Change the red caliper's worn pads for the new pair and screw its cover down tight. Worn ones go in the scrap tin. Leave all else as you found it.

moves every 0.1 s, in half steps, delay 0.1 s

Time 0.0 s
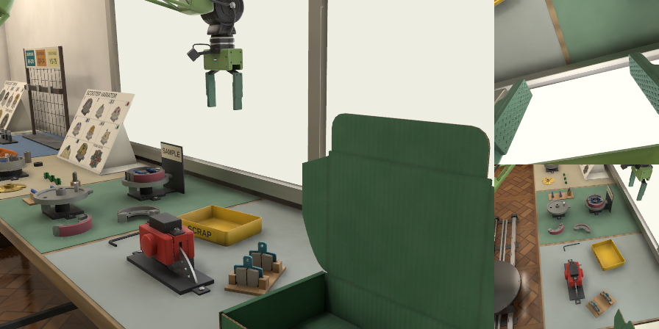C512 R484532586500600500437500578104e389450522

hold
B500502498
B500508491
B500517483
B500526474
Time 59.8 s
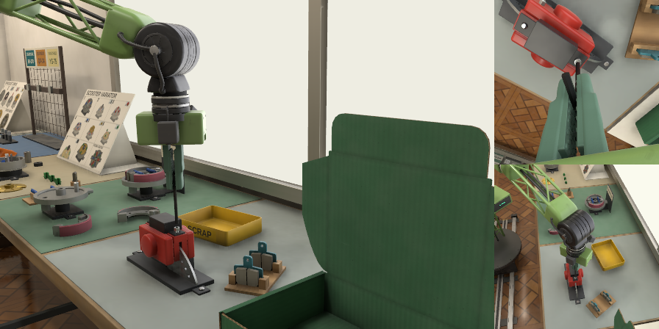C512 R468559467500600500599500490004e359465492

R503500499500582500500
R504500497500582500500
R504500497500580500500
R502500497500578500500
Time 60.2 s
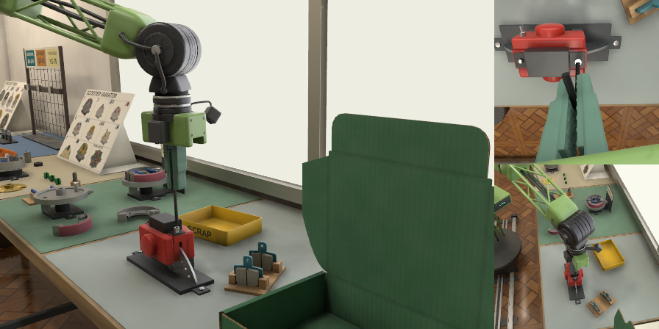C512 R469559467500600500575500434004e360465492

R502500497500566500500
R502500497500550500500
R501500498500528500500
hold
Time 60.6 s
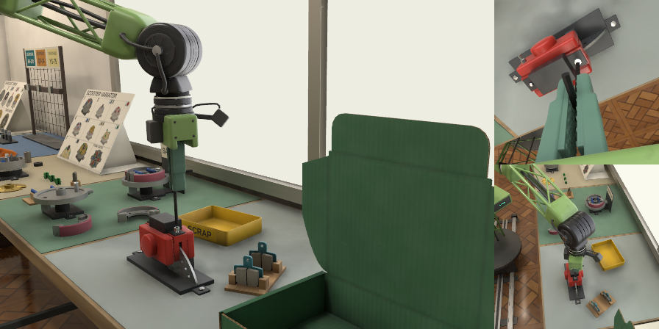C512 R469559466500600500540500408004e360466492

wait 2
R502502501
R502504501
R500506500
R498508499
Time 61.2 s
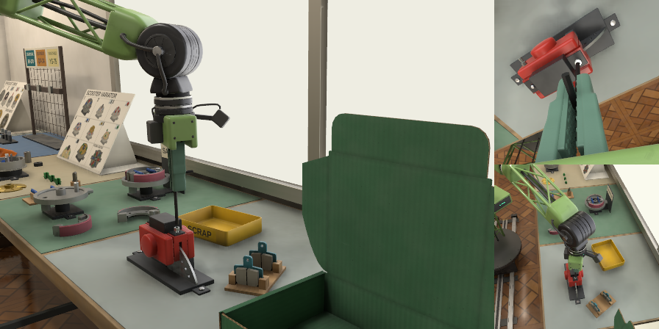C512 R469559466500600500538500408004e361466492

R500508500500490500500
R499506502500478500500
R498502503500454500500
R498502503500432500500
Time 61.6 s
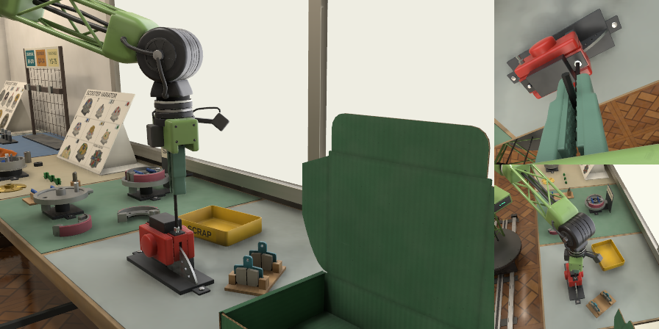C512 R469561466500600500546500411004e361466492

R498502503500422500500
R498502503500420500500
R496502503500422500500
R497502501500424500500
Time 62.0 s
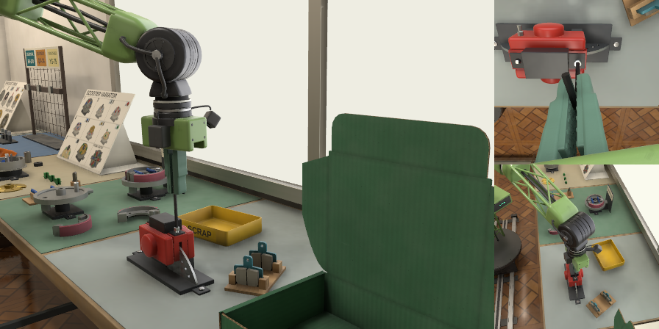C512 R469561467500600500585500448004e360466492

R497502501503422499500
R497502501502420501500
R497502501500420500500
R496502500500418500500
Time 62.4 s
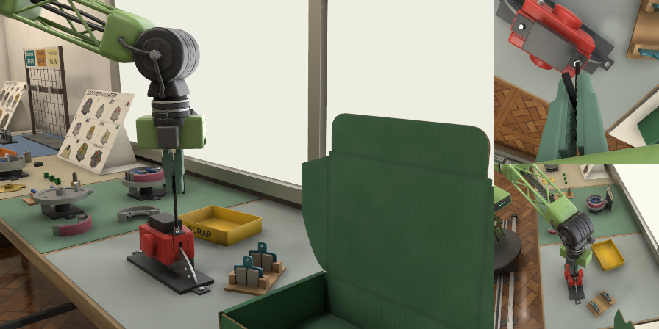C512 R468561467500600500600500504004e360465492

R497502498500418500500
R497500498502420501500
R498500499500422500500
R499500497500424500500
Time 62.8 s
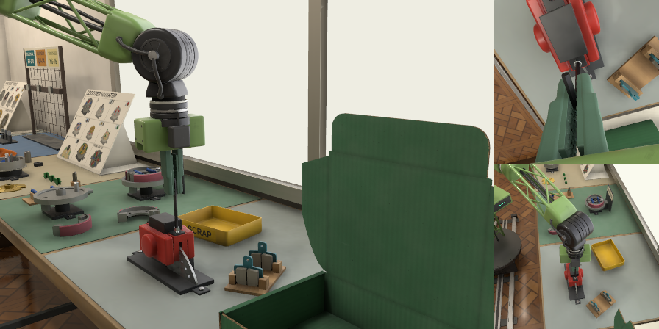C512 R467561467500600500580500560004e359464492

R499500497500424500500
R499500497500420500500
R499500497501418498500
R500500496500418500500
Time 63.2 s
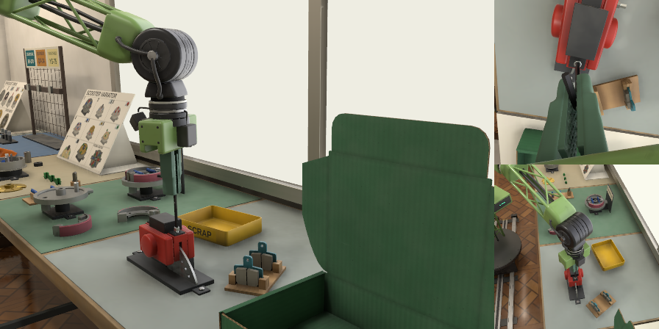C512 R467561466500600500533500594004e359464492

R500500496500418500500
R502500497500420500500
R502500497501422498500
R502500497500424500500
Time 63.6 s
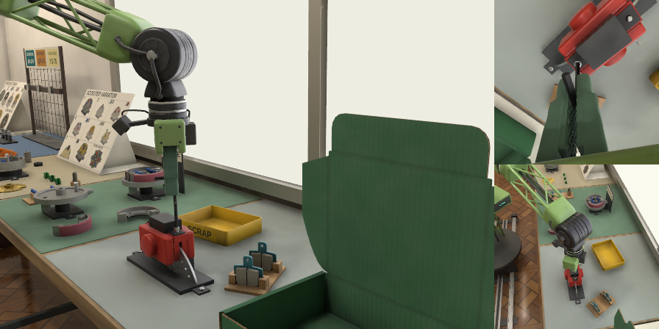C512 R467561465499600500473500596004e359465491

R504500497500422500500
R504500497500420500500
R503500499501420498500
R503500499501420498500
